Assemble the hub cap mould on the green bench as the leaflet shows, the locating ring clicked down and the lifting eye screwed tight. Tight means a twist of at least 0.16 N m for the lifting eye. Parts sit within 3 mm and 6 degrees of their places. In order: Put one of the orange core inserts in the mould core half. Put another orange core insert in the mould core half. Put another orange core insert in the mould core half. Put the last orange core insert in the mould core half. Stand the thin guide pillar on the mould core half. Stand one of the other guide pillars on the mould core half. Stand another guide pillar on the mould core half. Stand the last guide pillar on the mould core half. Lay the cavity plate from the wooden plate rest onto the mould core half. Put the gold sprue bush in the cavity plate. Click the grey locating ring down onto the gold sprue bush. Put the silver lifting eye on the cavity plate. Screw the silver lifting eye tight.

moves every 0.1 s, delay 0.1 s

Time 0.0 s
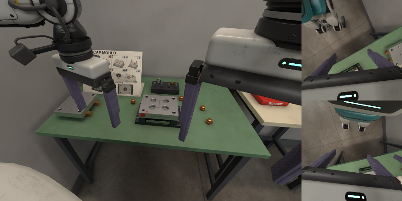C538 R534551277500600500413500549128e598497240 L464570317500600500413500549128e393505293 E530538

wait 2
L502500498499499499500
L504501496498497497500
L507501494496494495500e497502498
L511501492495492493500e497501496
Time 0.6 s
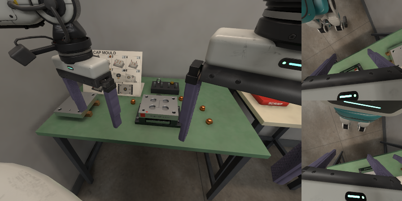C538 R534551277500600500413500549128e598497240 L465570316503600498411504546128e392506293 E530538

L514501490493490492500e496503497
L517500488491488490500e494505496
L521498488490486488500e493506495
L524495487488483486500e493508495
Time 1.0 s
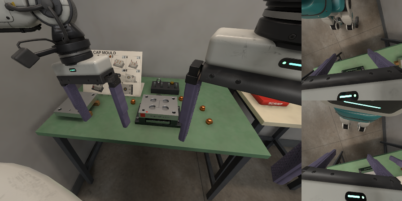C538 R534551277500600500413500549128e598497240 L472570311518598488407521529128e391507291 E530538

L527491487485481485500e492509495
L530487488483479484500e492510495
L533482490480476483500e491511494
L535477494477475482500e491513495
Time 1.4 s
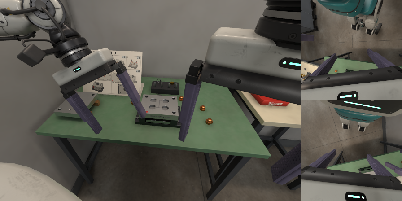C538 R534551277500600500413500549128e598497240 L485566306546586476411545492128e387510289 E530538

L535471499474474482500e491514496
L534466506471472481500e491516496
L532461513467471481500e490517496
L527458521464471481500e492518497
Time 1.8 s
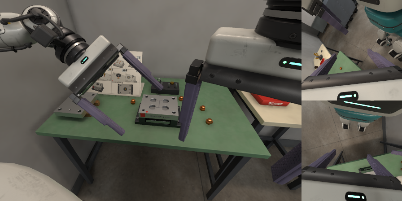C538 R533551277500600500413500549128e598497240 L500552307578556472441551438128e384516287 E530538

L522458531460471481500
L517460539456471480500
L510465546453472481500e495520500
L503471551449474482500e496520501
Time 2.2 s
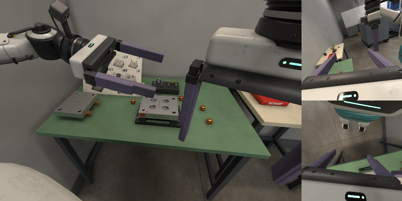C538 R534551277500600500413500549128e598497240 L509534322598516490488507401128e381523286 E530538

L497478553445476482500e497516500
L491485550443479482500e496512497
L486489541443482481500e496505493
L481489530444486480500e494500487
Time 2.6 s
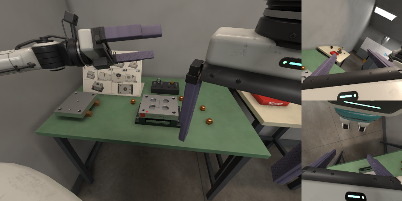C538 R534551277500600500413500549128e598497240 L506525344597493521510428431128e379530286 E530538

L478488520446490479500e492499482
L475485513449492477500e491503479
L474486510452494475500
L475490509455494475500
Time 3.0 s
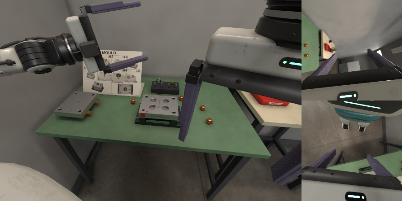C538 R533551277500600500413500549128e598497240 L496520352589488544484401506128e376530278 E530538

L479498511460494478500
L487507513466495483500
L497518515472497490500
L508527515478498499500e505514520
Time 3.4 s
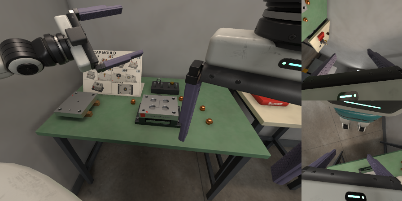C538 R534551277500600500413500549128e598497240 L489520356582490556456426551128e374536273 E530538

L519534512483500508500e509514530
Re500500500 L526539507488502516500e515508535
L527543502491504521500e518500537
L525543497492506524500
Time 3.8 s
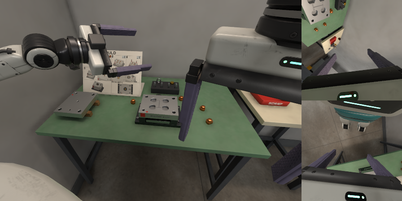C538 R534551277500600500413500549128e598497240 L497537361581518555465439571128e378540285 E530538

L519543492492507525500
Re500500500 L511541488492507525500e519485527
L502539485490506525500e517480521
L492539481488505527500e519475519
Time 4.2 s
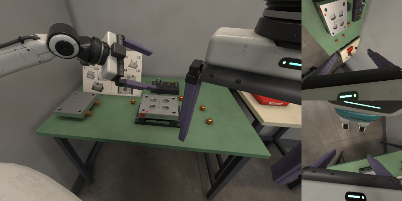C538 R534551277500600500413500549128e598497240 L504554358574552543494441581128e386537298 E530538

L485533481488502525500e514477513
L479528481487500522500e513480510
L474522481487499521500e511480507
L470517481488498520500e510479504
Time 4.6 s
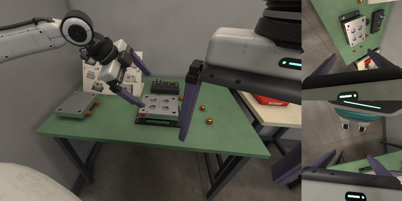C538 R534551277500600500413500549128e598497240 L497569349550582527516461591128e393527305 E530538

L469512481489497518500e508480501
L469507482489496517500e507481500
L470504484490496516500e507483500
L472501485492496514500e506485499
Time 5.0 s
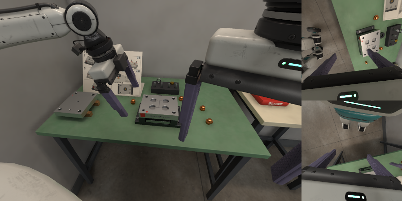C538 R534551277500600500413500549128e598497240 L483574341525596513519482596128e396519305 E530538

L475499486493496512500e505486498
L478497488494497511500e504487498
L481497490495497509500e504490498
L485497492496497507500e503492498
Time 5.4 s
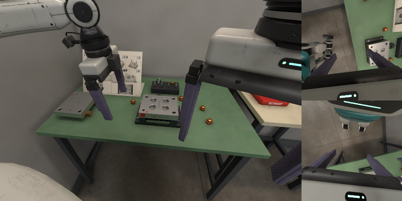C538 R534551277500600500413500549128e598497240 L473573335507600504516495599128e398513304 E530538

L489497494497498506500e503493499
L492498496498499504500e502495500
hold
hold
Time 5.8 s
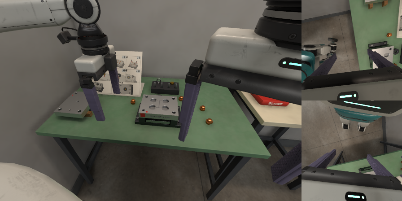C538 R533551277500600500413500549128e598497240 L468572332500600500514500599128e399511304 E530538

L500500500
hold
hold
B501500503
B503500513
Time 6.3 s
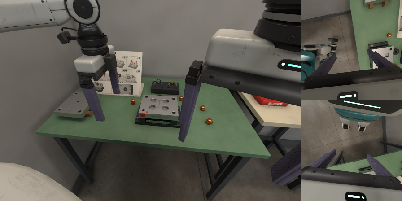C538 R534552277500600500413500549128e598497240 L468572332500600500514500599128e399511304 E530538

B507500528
L499501500 B510500543
R499500501 B513501555
L499500500 B515501564
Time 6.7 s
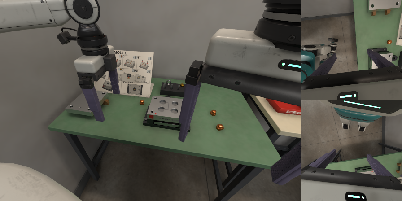C538 R533552277500600500413500549128e598497237 L468572332500600500514500599128e400511305 E530538

B516501568
L499500500 B516501569
B516501566
B514501559
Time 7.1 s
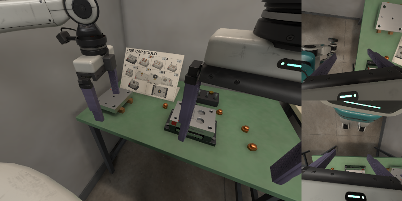C538 R533552277500600500413500549128e598497237 L468572332500600500514500599128e400511305 E530538

B511501548
L501500500 B508500535
B505500521
B504500508
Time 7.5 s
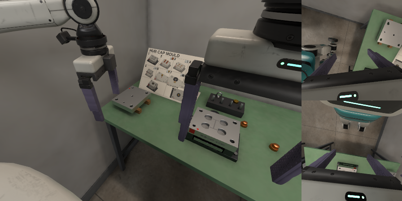C538 R533552277500600500413500549128e598497239 L468572332501600500514500599128e399511304 E530538

L501500500 B510500506
R501500500 B522500513
B536501523
B547501530
